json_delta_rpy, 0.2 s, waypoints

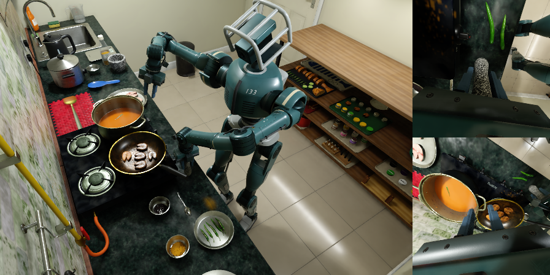R 384 -329 1206, 26 -9 -96, -41 89 -19, 30. L 409 -52 937, 0 0 -100, -94 34 0, 36. Base. Camera 920 595 1992, -49 -49 -72, -71 70 0

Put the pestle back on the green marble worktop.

{"right": {"position": {"x": 0.2, "y": -0.3, "z": 0.1}}, "left": {"position": {"x": -0.5, "y": 0.0, "z": 11.5}}, "base": {"forward": 0.0, "left": -0.1, "turn_left": 0.0}}
